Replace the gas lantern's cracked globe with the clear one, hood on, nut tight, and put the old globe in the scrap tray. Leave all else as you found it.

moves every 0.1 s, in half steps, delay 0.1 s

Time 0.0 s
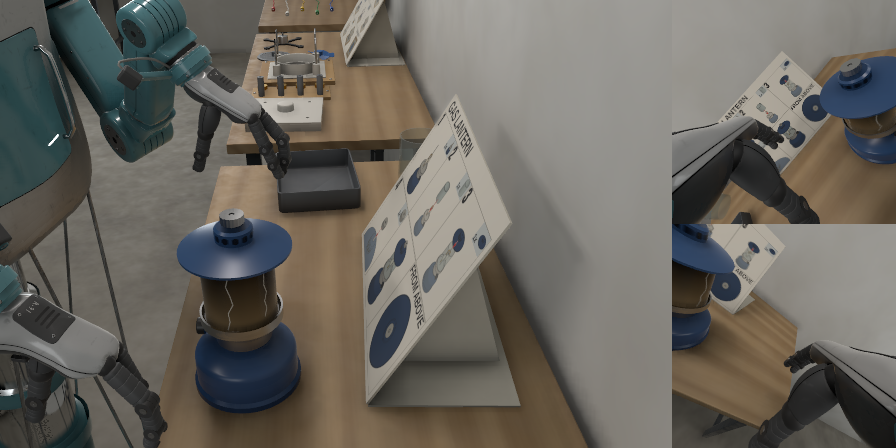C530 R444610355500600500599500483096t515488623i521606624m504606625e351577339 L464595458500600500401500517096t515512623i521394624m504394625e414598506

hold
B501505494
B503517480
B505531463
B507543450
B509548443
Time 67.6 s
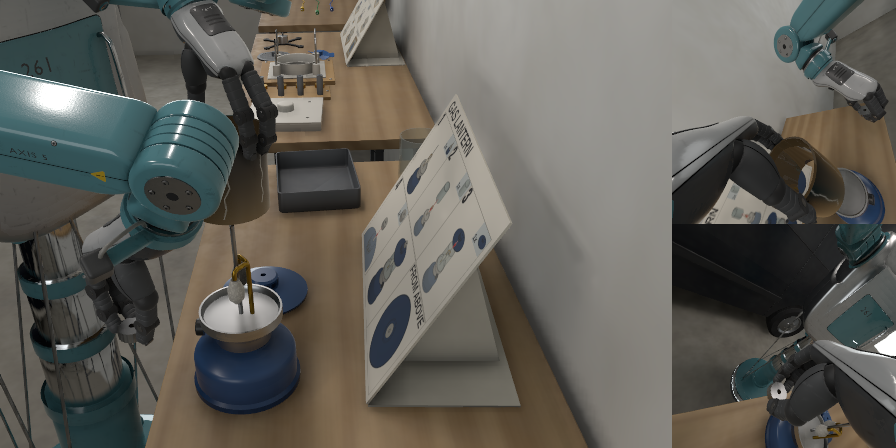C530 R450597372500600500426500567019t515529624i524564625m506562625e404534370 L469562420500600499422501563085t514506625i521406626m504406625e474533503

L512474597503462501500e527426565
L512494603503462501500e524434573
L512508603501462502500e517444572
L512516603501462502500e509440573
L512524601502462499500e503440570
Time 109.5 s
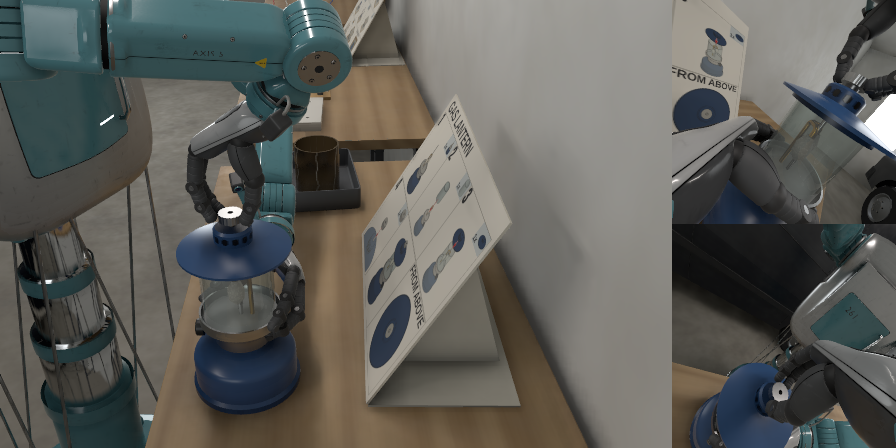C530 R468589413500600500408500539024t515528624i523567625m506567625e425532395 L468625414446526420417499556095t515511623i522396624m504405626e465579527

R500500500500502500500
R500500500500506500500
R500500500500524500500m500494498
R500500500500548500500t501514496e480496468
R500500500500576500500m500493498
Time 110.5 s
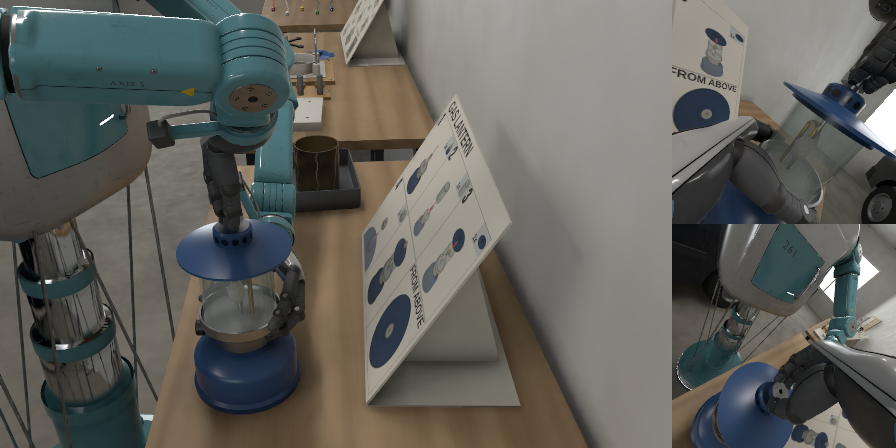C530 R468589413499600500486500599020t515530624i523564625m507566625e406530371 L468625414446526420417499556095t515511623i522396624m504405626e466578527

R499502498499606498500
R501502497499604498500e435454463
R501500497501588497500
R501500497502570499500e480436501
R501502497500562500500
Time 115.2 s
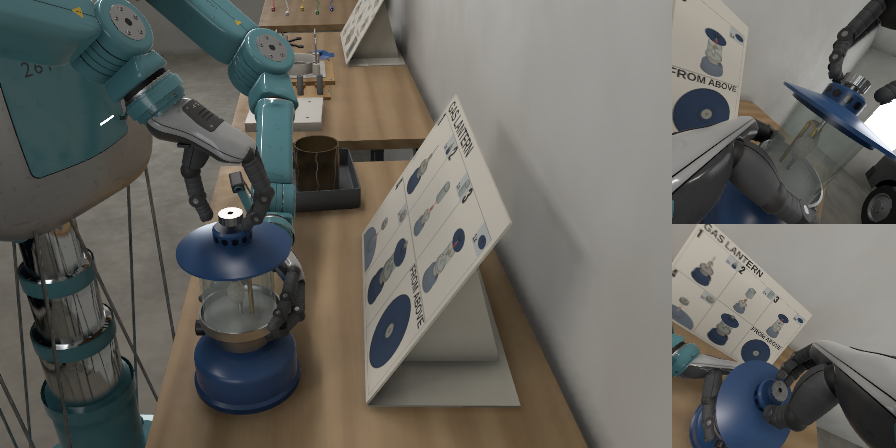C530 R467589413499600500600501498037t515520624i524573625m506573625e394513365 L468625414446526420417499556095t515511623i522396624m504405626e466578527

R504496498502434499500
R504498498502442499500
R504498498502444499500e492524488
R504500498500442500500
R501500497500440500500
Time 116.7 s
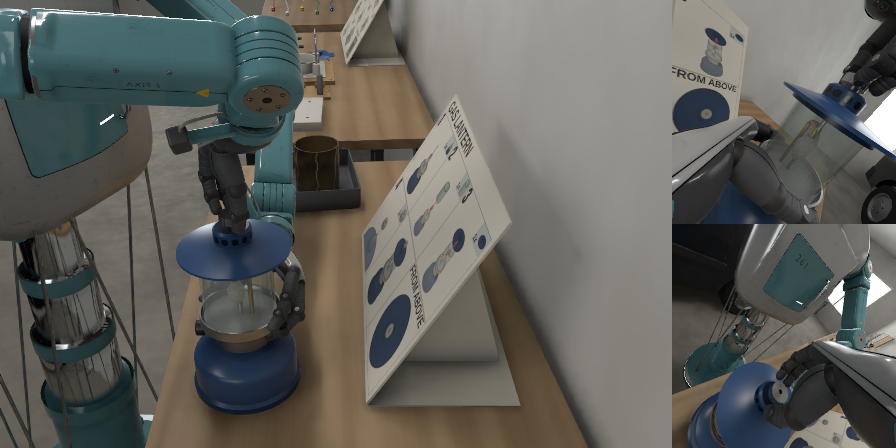C530 R468589413500600502437499578037t515521624i524573625m506573625e420532386 L468625414446526420417499556095t515511623i522396624m504405626e465578526

R502500499496424500500
R500500500496448500500
hold
hold
hold
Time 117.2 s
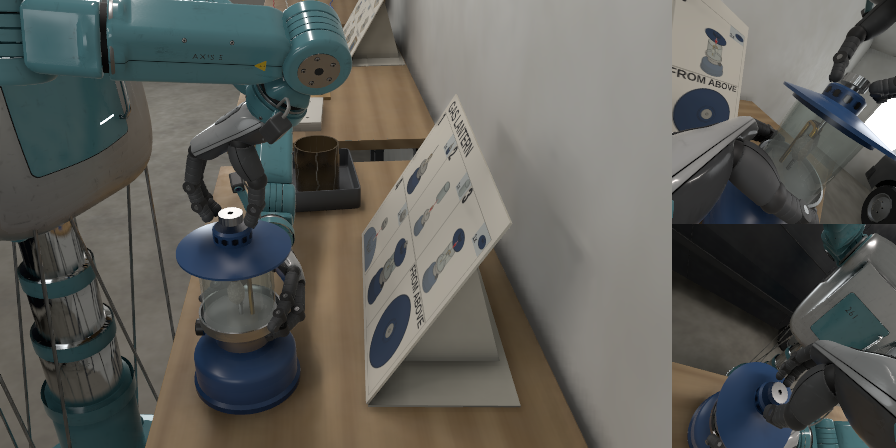C530 R468589413500600501408500539037t515521624i524573625m506573625e425532395 L468625414446526420417499556095t515511623i522396624m504405626e465578526

hold
Rt500505500i500496500m500495500
Rt500511500i500490500m500489500
R501500497t500502500i500501500m500499500
Rt500506499i500498500m500498499
Rt501510497i499497499m500496498
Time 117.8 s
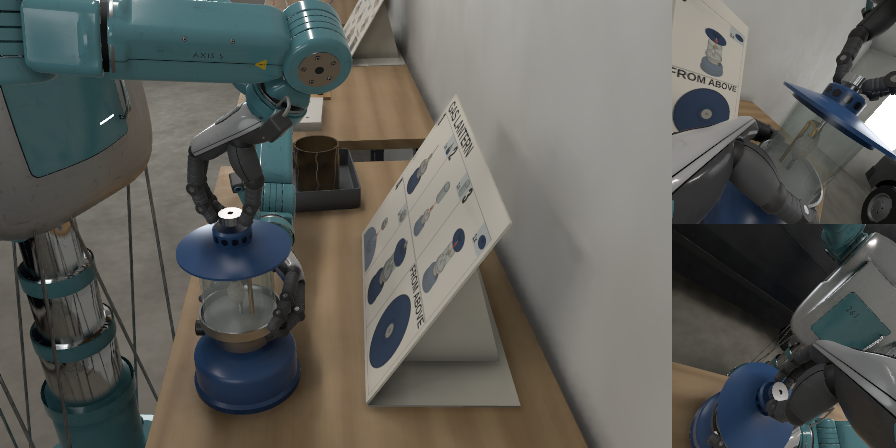C530 R468589413500600500408500539027t515527624i524569625m507568625e425532395 L468625414446526420417499556095t515511623i522396624m504405626e465578526

R500500500500502500500t501513497i499493499m500493498
Rt501511497
R500498500500506500500t501512497i500495499m499492498e499490498
R500498500500524500500t500507499i500498500m499494499
R500500500500548500500
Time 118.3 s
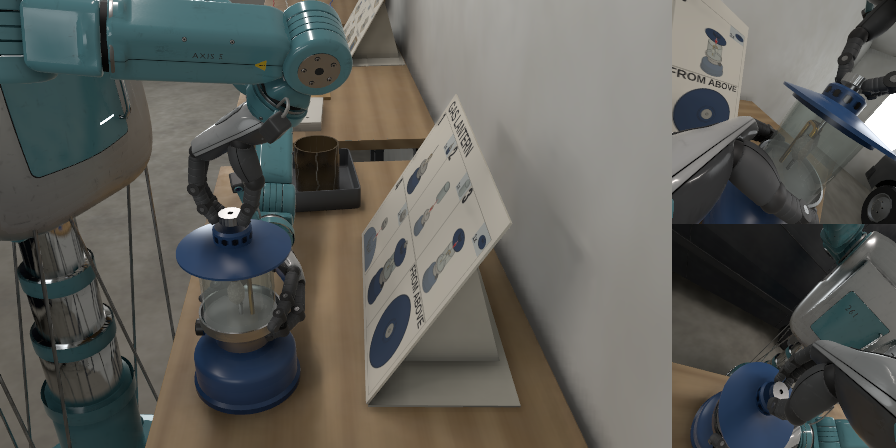C530 R468589413500600500410500543020t515531623i524565625m506567625e425531394 L468625414446526420417499556095t515511623i522396624m504405626e466578527

R499500498500576500500m500494498
R499500498500596500500t500509498i499495499m500492498e447498423
R499500498500604500500t501510497i499494499m500492497
R500500500502606499500t501511497m500491497
R500502500502606499500t501513496i499493498m500490496e418486424
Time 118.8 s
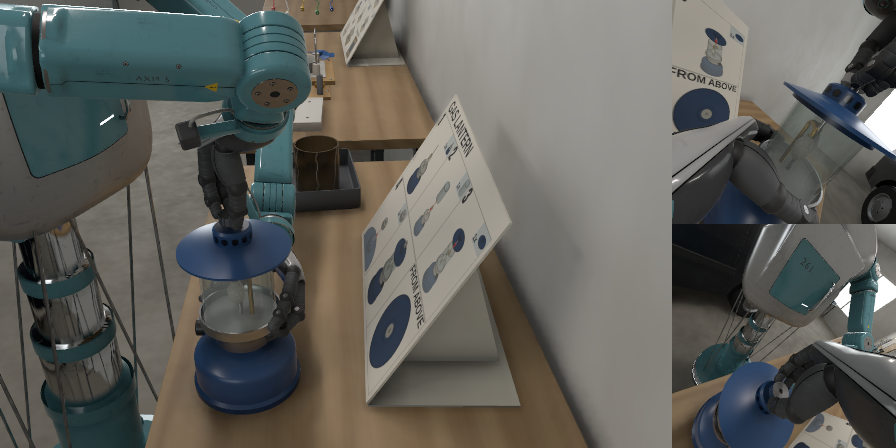C530 R468589413499600499466501594020t516531624i524565625m506567625e410531375 L468625414446526420417499556095t515511623i522396624m504405626e466578527

R499502498501606497500
R501500497499608498500
R501500497500604500500e435458463
R501500497502588499500
R501500497501570497500e477436498
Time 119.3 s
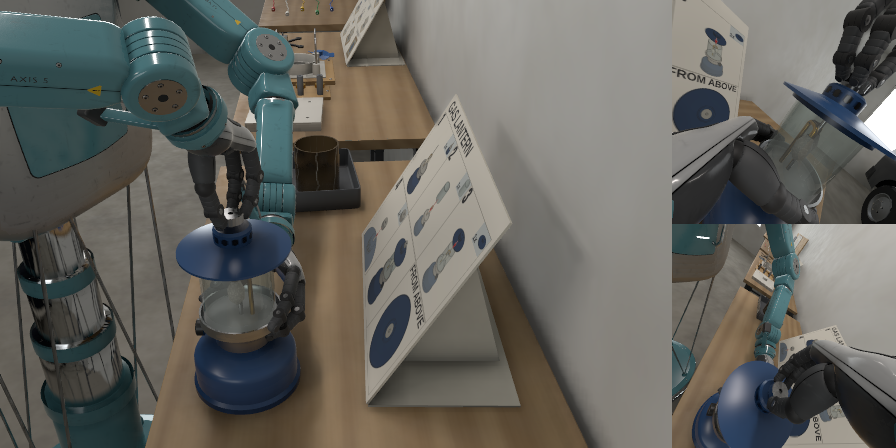C530 R468589413499600500558501582019t516531624i524565625m507566625e393522363 L468625414446526420417499556095t515511623i522396624m504405626e466578526

R501500497499562498500
R501500497499560498500
R499502498500556500500e501466511
R499502498500554500500e495512494
R501502497498554501500t499511497i499495499m500492498e496534487
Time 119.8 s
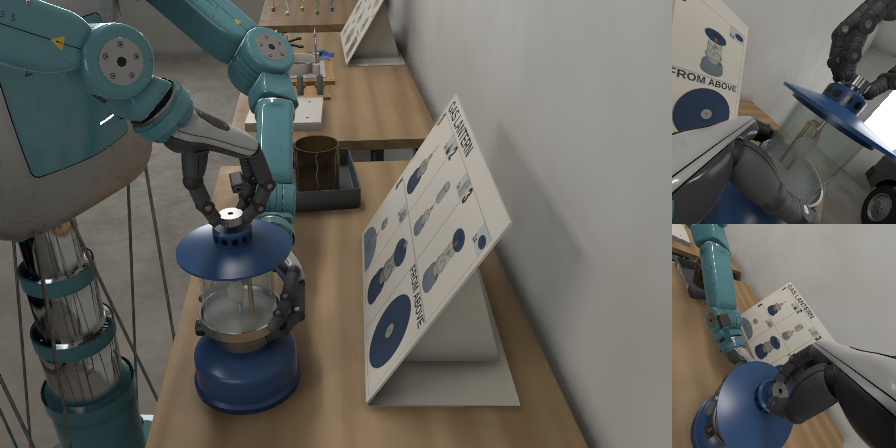C530 R468589413499600501592500539019t516531624i524565625m507566625e392511365 L468625414446526420417499556095t515511623i522396624m504405626e466578526

R501502497498568501500t499512496e511542495
R501502497498590501500t499513496i499494498m499491497
R501502497499604498500
R501502497499606498500
R501502497498606501500e577502558
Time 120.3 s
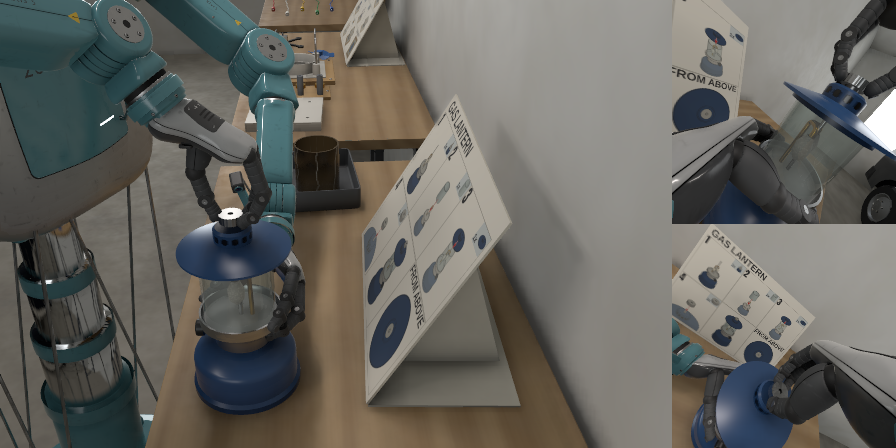C530 R468589413500600501594500465019t516531624i524564625m506565625e402518369 L468625414446526420417499556095t515511623i522396624m504405626e466578527

R501500497498608501500
R499502498498608501500e569498569
R499502498498606501500
R499500498498594501500
R498500496499576503500m501494498e535498550
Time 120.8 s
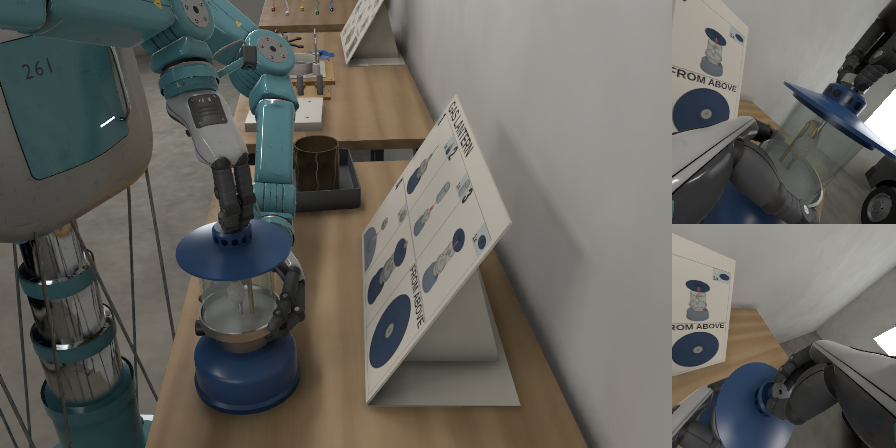C530 R468589413501600501524500403019t515530624i524564624m506564625e419520385 L468625414446526420417499556095t515511623i522396624m504405626e466579527

R498500496499548503500e523484538
R497500499498520501500
hold
hold
R500500500500500500500
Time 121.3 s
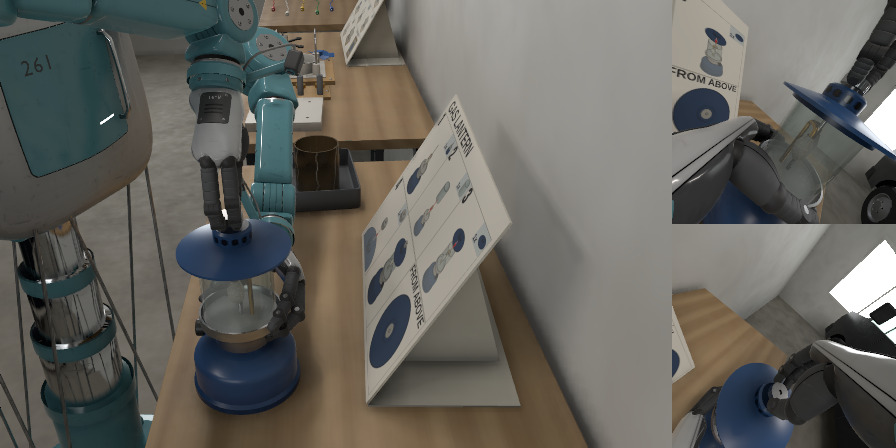C530 R468589413501600500494500400020t515530624i524564624m507565625e421518390 L468625414446526420417499556095t515511623i522396624m504405626e465578526

hold
hold
hold
R500500500500500500500
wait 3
R499500498t501514496i499496499
R496500497501498502500t500506499i500498500m500497499
Rt500499500i500501500m500501500
R499500498501494502500
R497502499500476500500t500499500i500502500m500502500
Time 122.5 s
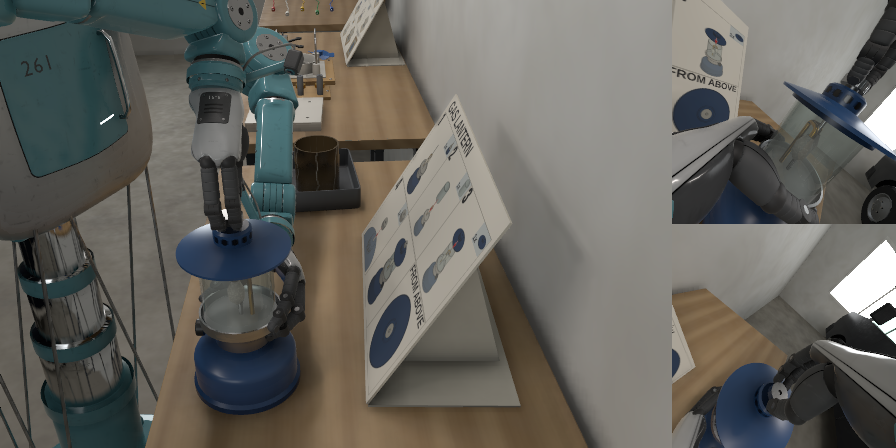C530 R468589413500600500495500400022t515528624i524564625m507566625e421518390 L468625414446526420417499556095t515511623i522396624m504405626e465578526

R497502499500450500500t500499500i500502500m500503500
R497500499500424500500t499497500i500504500m500504500
R499500498500404500500t499493500i500506501m500506500e451478446
R500500500500396500500t500493500
R498498501500394500500t500496500e430484434
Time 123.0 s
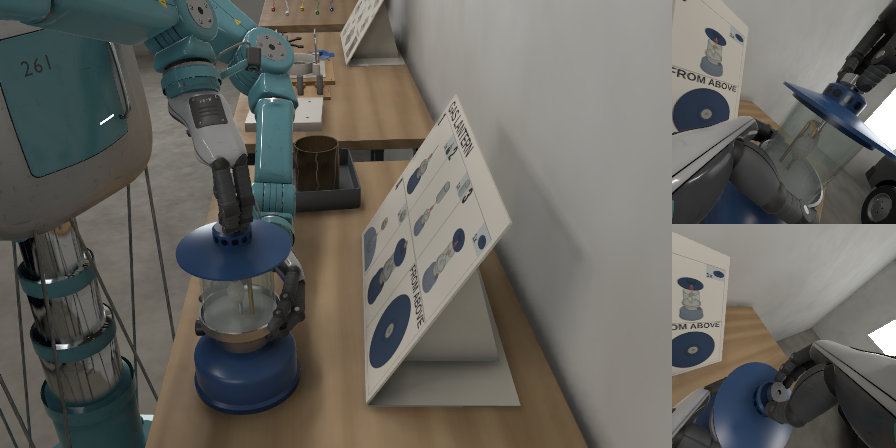C530 R468589413500600500555500416034t515522625i524570625m507572625e411514378 L468625414446526420417499556095t515511623i522396624m504405626e466578526

R498500501502394499500t501499500i500502500
R500500500502394499500t500501500
R499500498502398499500e431498454
R499498498501402502500
R500498500503416501500e471474492
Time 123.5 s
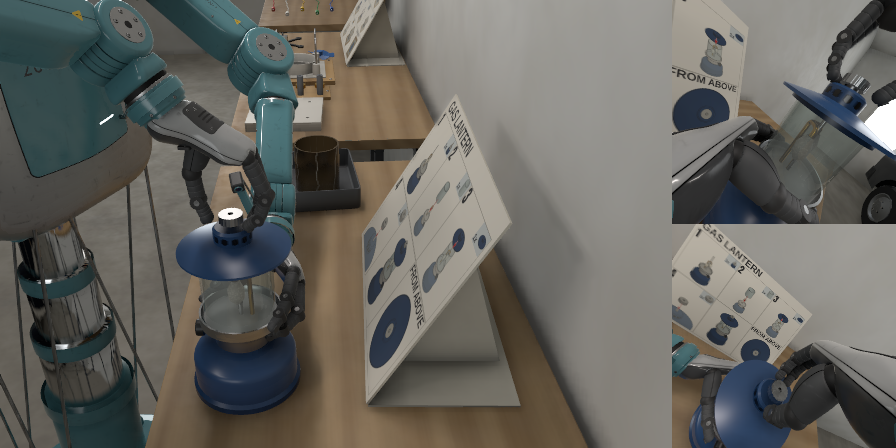C530 R467590413499600500600501497038t515520625i524573626m507573625e394513365 L468625414446526420417499556095t515511623i522396624m504405626e465578526

R502498499502434499500
R504496498501444497500 Lt499488502m501502501
R504498498502446499500e492524488
R504500498500444500500
R500502500500440500500
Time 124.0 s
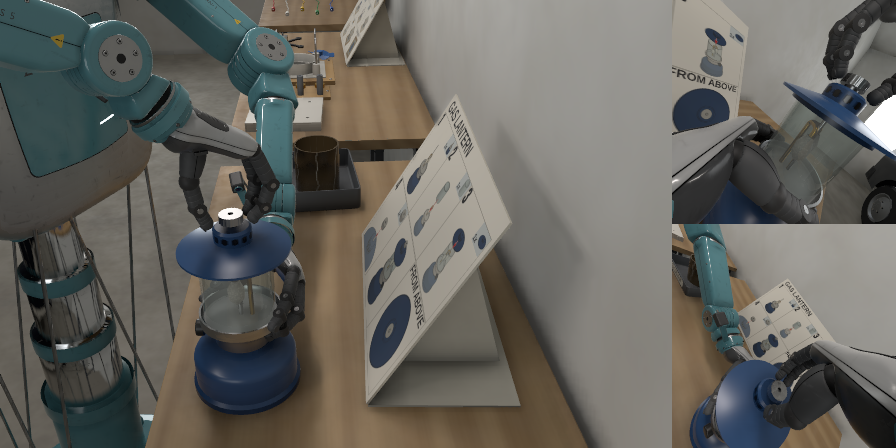C530 R468589413500600500585500553037t515521625i524573626m507573625e392514364 L468625414446526420417499556095t515511623i522396624m504405626e465578526

R500500500500436500500
R500500500500428500500
R500500500500414500500
R501500502500402500500e561540535
R501500502500396500500
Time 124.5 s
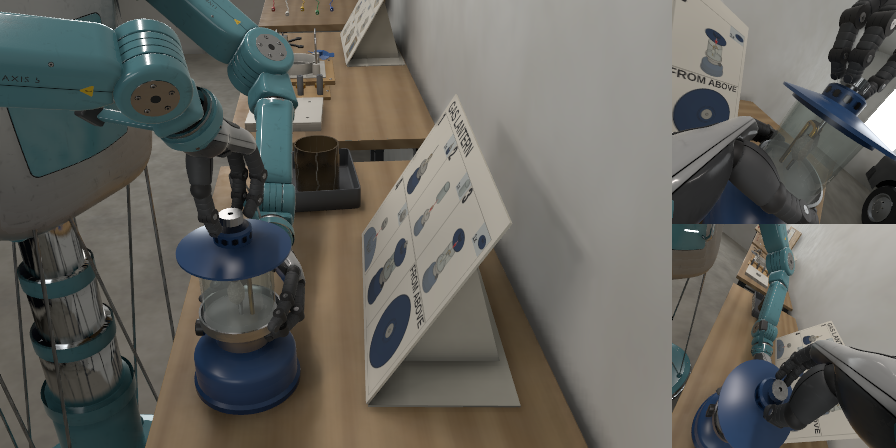C530 R468589412500600500532500595037t515521625i524573626m507573625e400528366 L468625414446526420417499556095t515511623i522396624m504405627e465578527

R503500501500392500500e581518565
R503502501500392500500
R501500502498394501500e580504586
R500500500497394499500
R502498499497402499500
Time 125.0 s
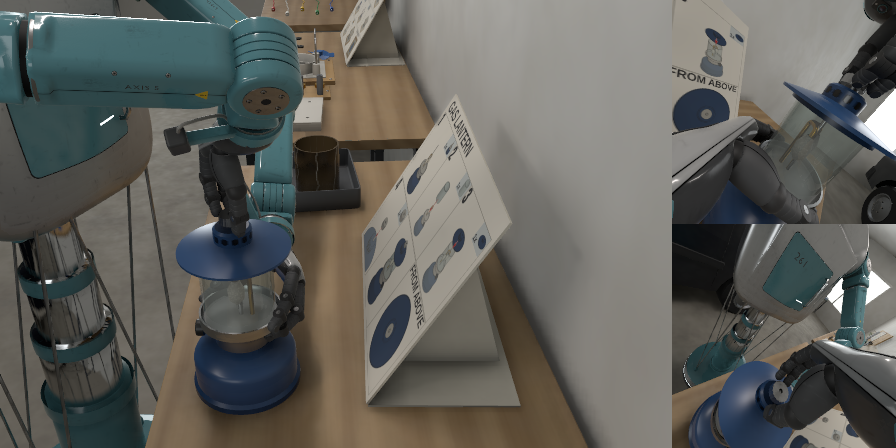C530 R468589413500600501439499579037t515521625i524573626m507573625e420532386 L468625414446526420417499556095t515511623i522396624m504405627e465578526

R503500501496420500500
R502500499496446500500e523490542
R499500498496474500500
hold
hold
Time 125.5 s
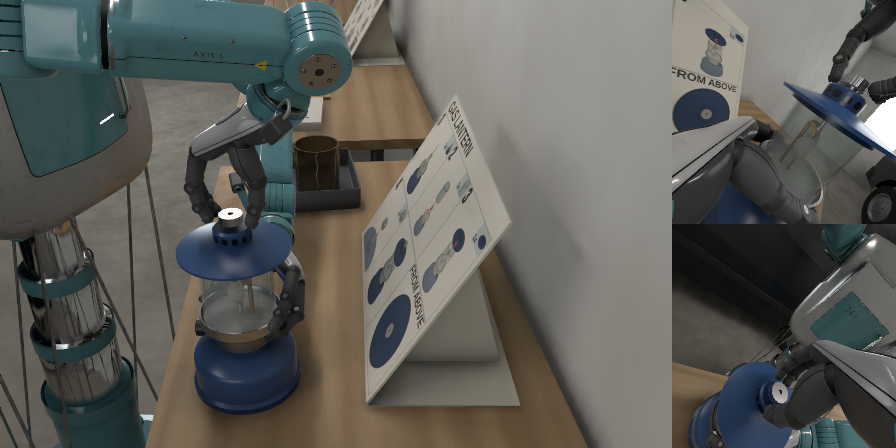C530 R468589413499600500408499538037t515521625i524573626m507573625e425531395 L468625414446526420417499556095t515511623i522396624m504405627e465578526

R502500499
hold
hold
Rt500506500i500494500m500495500
Rt500511500i500489500m500489500
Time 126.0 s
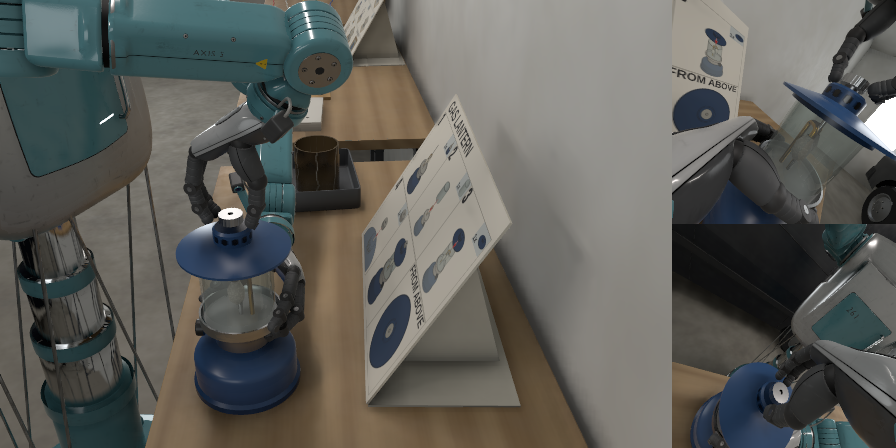C530 R468589413500600500408500539035t515522625i524572626m507572625e426531395 L468625414446526420417499556095t515511623i522396624m504406627e465578526

R501500502t500505499i499498499m499498499
R503500501500502500500t500501500i499498500m500498500
Rt500501500i500498500m500498500
Rt501507498i500494499m500494499
Rt501513496i499492498m499492497
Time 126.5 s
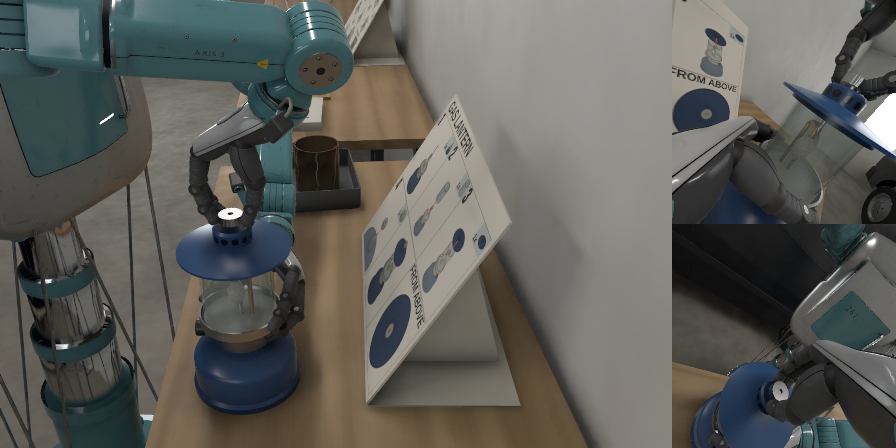C530 R468589413499600500408500539022t515529624i524565626m507566626e426531396 L468625414446526420417499556095t515511623i522396624m504405627e465578526

R500500500500506500500t501515496i499491498m499491497
R500500500500526500500
R500500500499548498500t500508498i499495498m500495498
R500500500499576498500m500495498
R502500499502596499500t501510497i499494498m500494497e447494423
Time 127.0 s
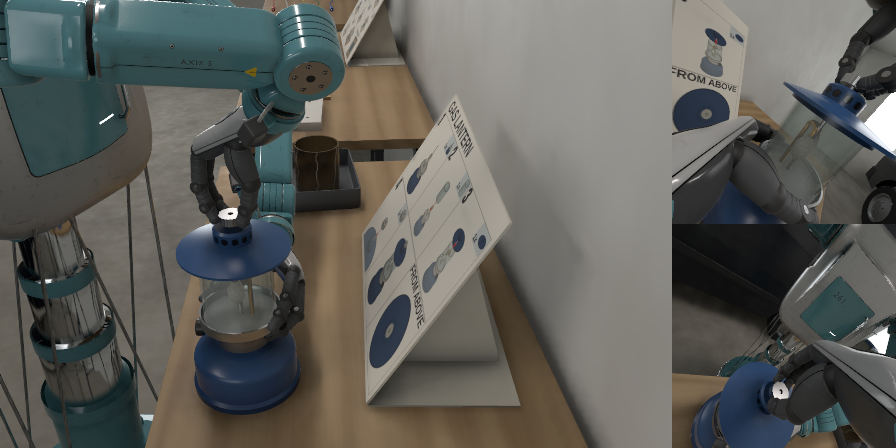C530 R468589413500600499427501568020t515530624i524564625m506566625e421532388 L468625414446526420417499556095t515511623i522396624m504405627e465578526

R502500499502604499500t501512497m500493498
R502500499500606500500t501513496i499493498m500492497
R502500499502608499500i498492498e418488422
R501500497501608497500
R501500497501606497500
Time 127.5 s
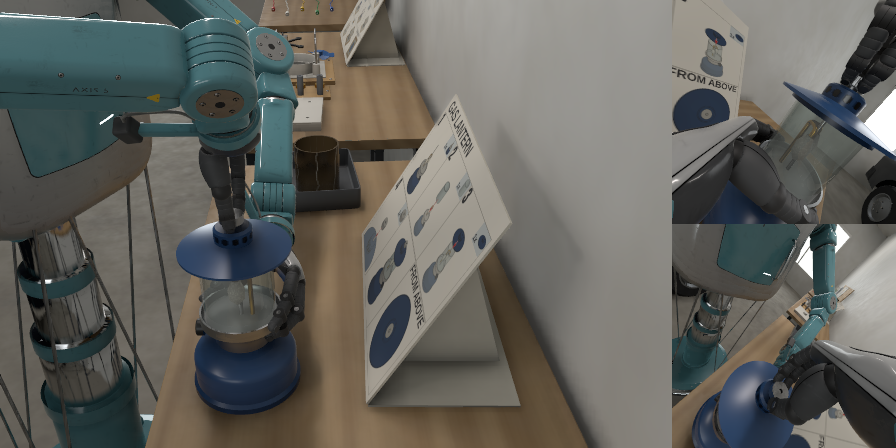C530 R468589413499600499515501599019t515531624i524564625m507566625e402529368 L468625414446526420417499556095t515511623i522396624m504405627e466578526

R501500497502604499500e438456464
R501500497502588499500
R504500498501570497500e479438499
R503500496499560498500
R501500497499558498500
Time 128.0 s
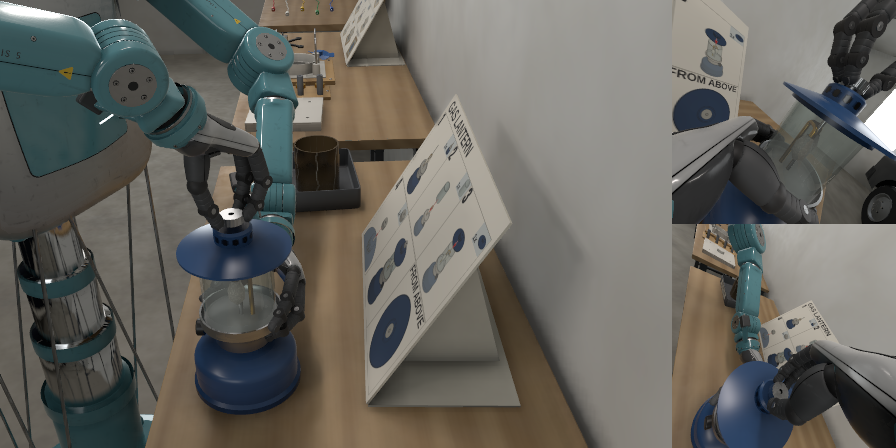C530 R468589413500600500579500562019t515530624i524564625m507565625e392514364 L468625414446526420417499556095t515510623i522396624m504405627e466578526

R501500497500556500500e502460513
R501500497500552500500e497498499
R500502496498552501500e497532488
R500502496498564501500e504544489
R500502496498586501500
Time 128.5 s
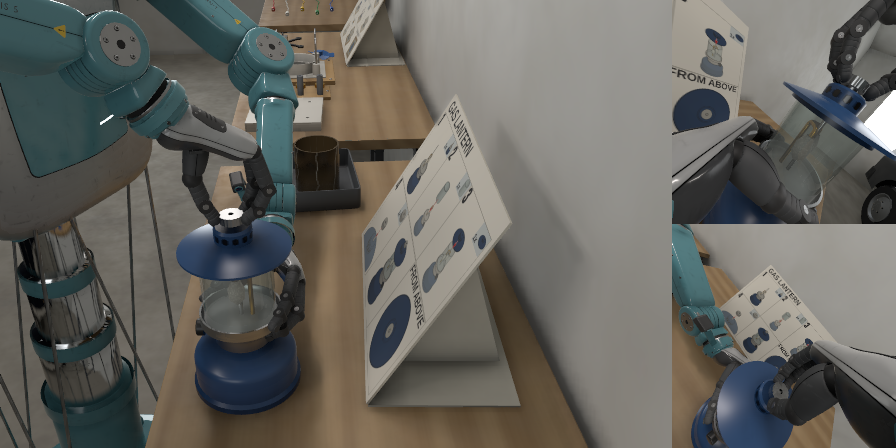C530 R468589413499600501599501514019t515530624i524564625m507565625e393515364 L468625414446526420417499556095t515511623i522396624m504405627e466578526

R501500497499602498500
R501500497499606498500
R501502497498606501500e576504556
R501500497498606501500
R501500497498606501500e573500571
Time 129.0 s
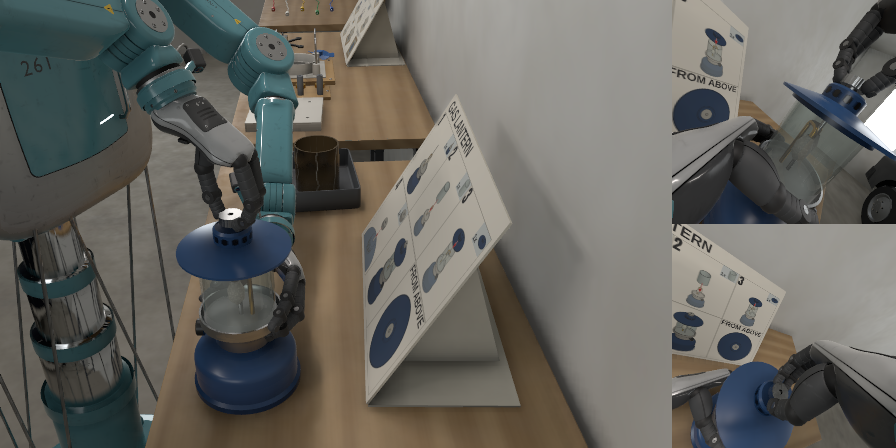C530 R468589414500600501569501427019t515529624i524563625m507564625e409518375 L468625414446526420417499556095t515511623i522396624m504405627e465578526

R500500496498608501500
R498500496498598501500t501515496i499495498m499494498e549512559
R499500498498578501500e534502548
R497500499498552501500e523488538
R496500497498526501500
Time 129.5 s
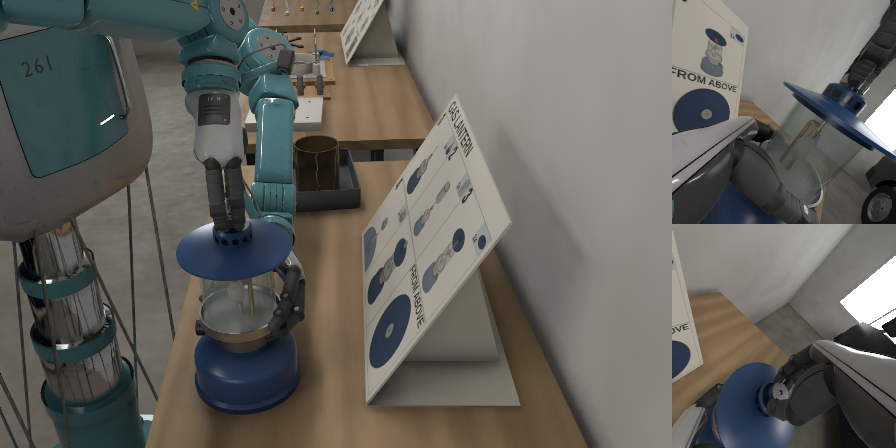C530 R469589413500600500498500400019t515529624i524563625m506564625e421519390 L468625414446526420417499556095t515511623i522396624m504406627e466578527

hold
R496500497500500500500
hold
hold
R500500500500500500500
hold
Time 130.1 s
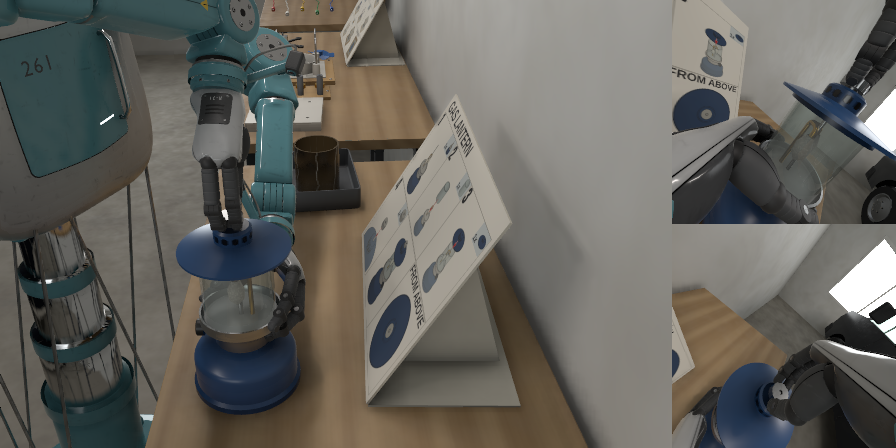C530 R469589413500600500494500400019t515529624i524563625m506564625e422518391 L468625414446526420417499556095t515511623i522396624m504406627e465578526

hold
hold
R500500500500500500500
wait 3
R497500499500498500500t502511497i499496499m500495498
R496500497t501504499i500498499m500498499
R498500496500498500500t500499500i500501500m500501500
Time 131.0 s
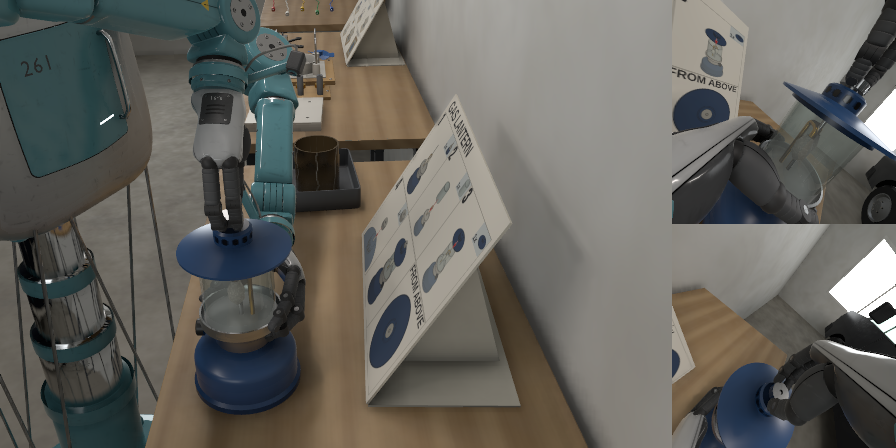C530 R469589414501600500495500400020t515529624i524563625m506565625e422518390 L468625414446526420417499556095t515511623i522396624m504406627e466578526

R498500496500494500500t499499500i500501500
R499500498500476500500t500499500i500502500m500502500
R499500498500452500500t500499500i500503500m500503500
R497500499500424500500t499495500i500506500m500506500
R497500499500404500500t499494500i500506501m500506501e450476444
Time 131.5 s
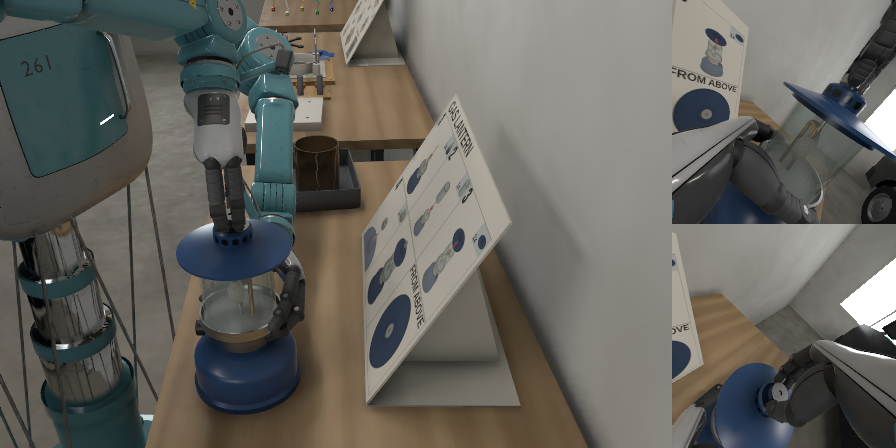C530 R468589413500600500520500402027t515525624i524566625m506568625e417516385 L468625414446526420417499556095t515511623i522396624m504406627e466578526

R497500499500396500500t500495500i500505501m500504500
R500500500500394500500t500498500e434488437
R500500500501394502500t501500500i500502500
R500498500503394501500e425498443
R499500498502398499500
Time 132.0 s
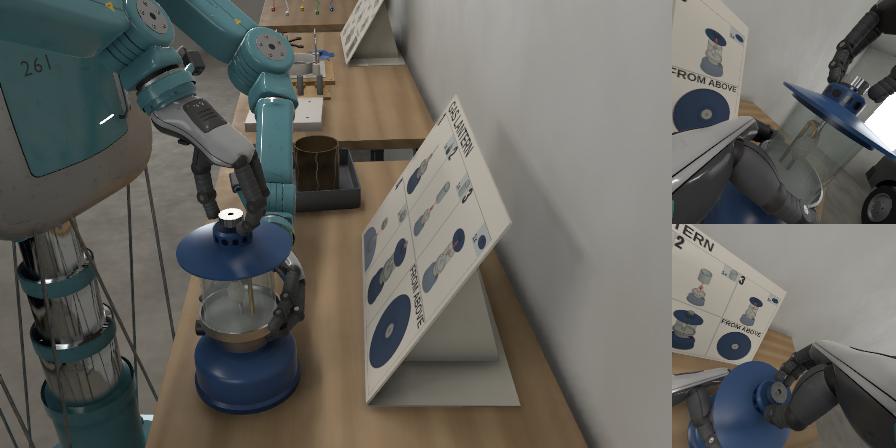C530 R468590413499600500592501461037t515520624i524573626m506573625e400513369 L468625414446526420417499556095t515511623i522396624m504406627e465578526

R499500498502402499500e448488472
R500500500502416499500
R502496499502434499500e487474502
R504498498502444499500
R504498498502446499500e496522491
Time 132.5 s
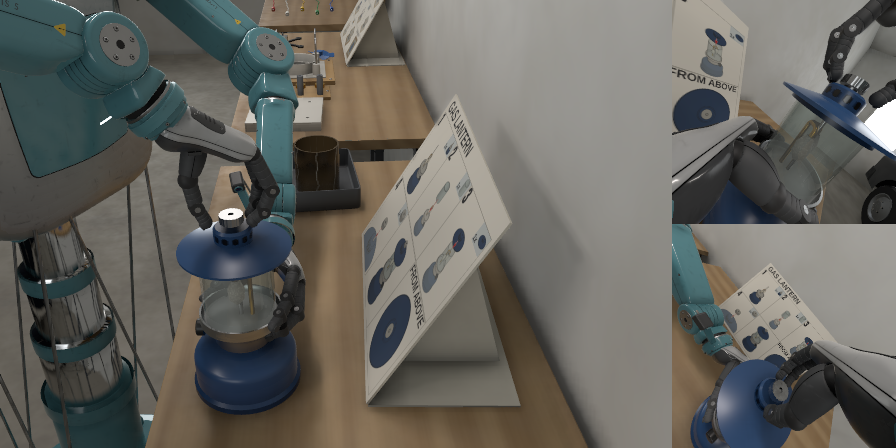C530 R468590413499600500593501536037t515521624i524573625m506573625e393509366 L468625414446526420417499556095t515511623i522396624m504406627e466578526

R504500498500444500500
R499500498500442500500
R500500500500440500500
R500500500500430500500
R500500500500414500500
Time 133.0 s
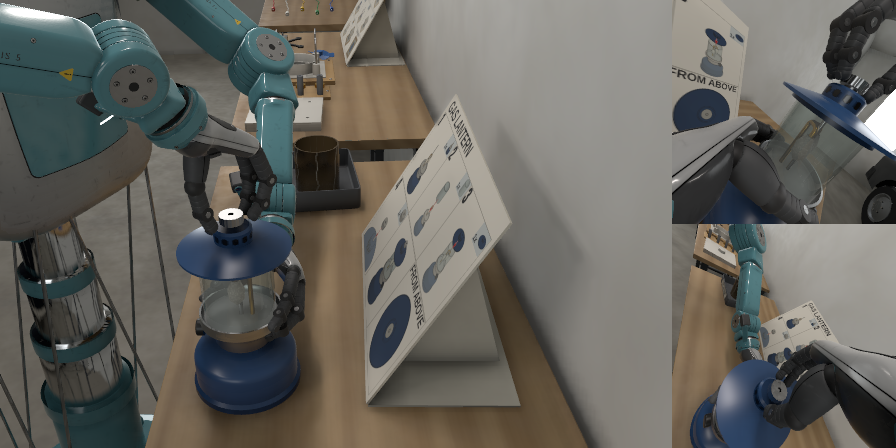C530 R468589412499600500562501578037t515521624i524573625m506573625e394523363 L468625414446526420417499556095t515511623i522396624m504406627e466578527

R500500500500402500500e559538534
R501500502500396500500
R503500501500394500500
R501502502500394500500e581514574
R501502502499394498500
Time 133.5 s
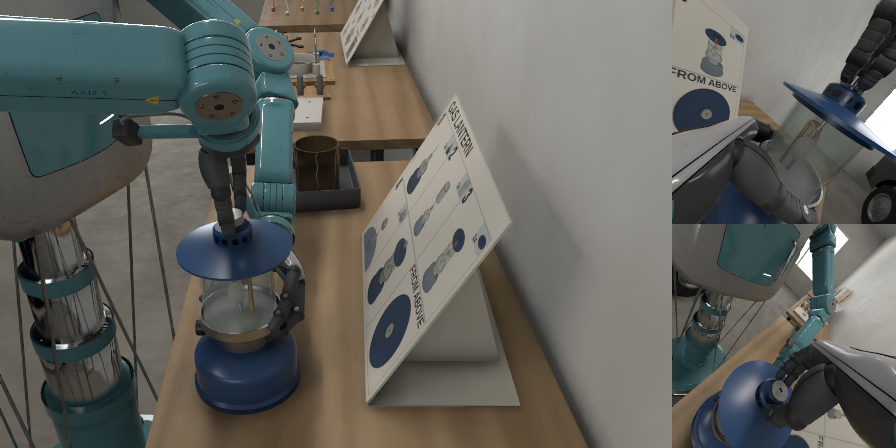C530 R468589413500600501476499597037t515521624i524573625m506573625e412532377 L468625414446526420417499556095t515511623i522396624m504406627e466578527

R503500501497394499500
R502500499496400500500e560492586
R500500500496418500500
R502498499496444500500
R501500497496472500500
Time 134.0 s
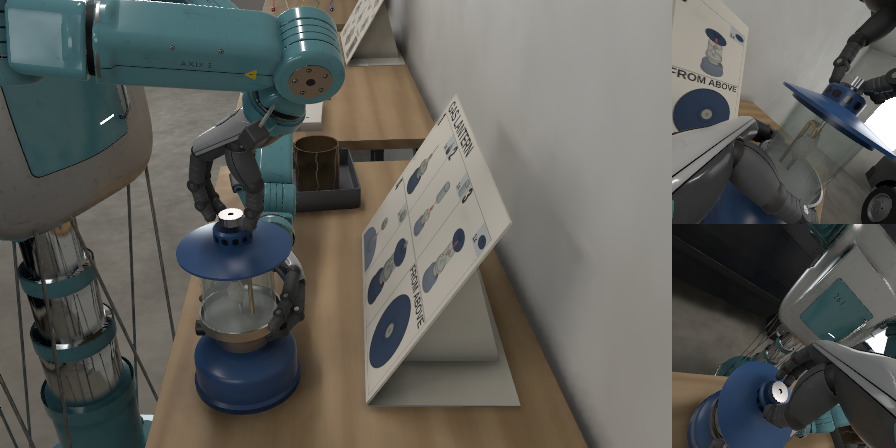C530 R468589413500600501411499545037t515521624i524573625m506573625e425532395 L468625414446526420417499556095t515511623i522396624m504406627e465578526

hold
hold
hold
Rt500504500i500495500m500496500
R498500501t500510500i500490500m500490500
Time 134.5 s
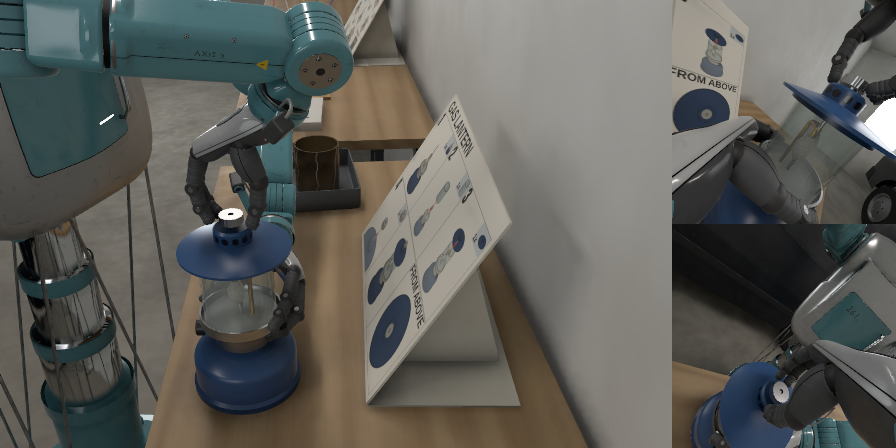C530 R469589413500600500408500539035t515522624i524572625m506572625e426531396 L468625414446526420417499556095t515511623i522396624m504406627e466578526

Rt500503500i500499500m500499500
Rt500508499i499497499m500497499
R502500499500502500500t501511497i499496498m500496498 Lm503502500
Rt501515496i499491498m500492498
hold
